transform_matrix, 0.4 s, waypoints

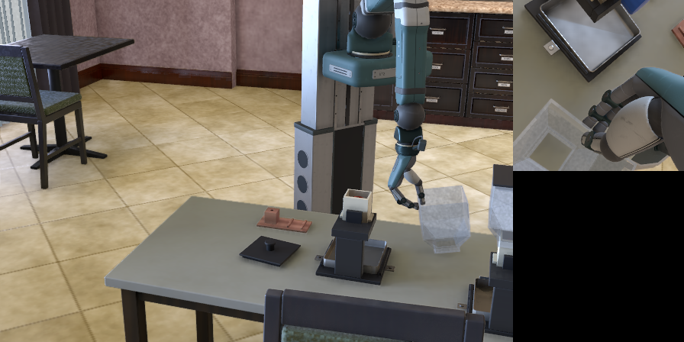R 465 -142 855, 43 44 -79, -49 -62 -61, 2, tips 15 38 123, 23 54 125, 7 56 125. Base. Camera 1693 -1330 1585, -81 46 -36, 50 87 -1
matrix: 0.760 -0.489 0.427 0.465 -0.648 -0.620 0.442 -0.142 0.049 -0.613 -0.788 0.855; gripper: 0.002; thumb: 0.015 0.038 0.123; index: 0.023 0.054 0.125; middle: 0.007 0.056 0.125
base: 0.000 0.000 0.000

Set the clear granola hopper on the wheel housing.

matrix: 0.872 -0.403 0.277 0.472 -0.488 -0.690 0.535 -0.168 -0.024 -0.602 -0.798 0.908; gripper: 0.000; thumb: 0.017 0.049 0.120; index: 0.022 0.048 0.122; middle: 0.005 0.046 0.121
base: -0.001 0.000 0.000
